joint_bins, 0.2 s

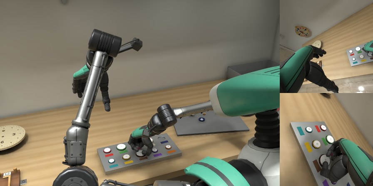R joints 101 17 -86 99 -126 76 -114, 537 94 862, 0 1 -100, 94 34 1, 7, tips 18 31 106, 18 62 107, 7 44 74, -10 40 66, -22 39 60. L joints 121 59 -49 102 84 -115 38, 467 284 1186, 0 0 -100, -100 0 0, 96, tips 15 12 123, 21 -106 124, 4 -106 125, -13 -107 122, -28 -104 102. Torso joints 147. Base. Camera -242 613 1578, 75 -50 -44, -57 -82 -3

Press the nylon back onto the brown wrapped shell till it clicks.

125 128 125 127 125 125 129 0 129 133 125 130 120 124 128 128 125 128 128 126 128 128 125 128 128 128 127 128 128 127 255 128 128 128 128 128 128 128 128 128 128 128 128 128 128 128 128 128 128 128
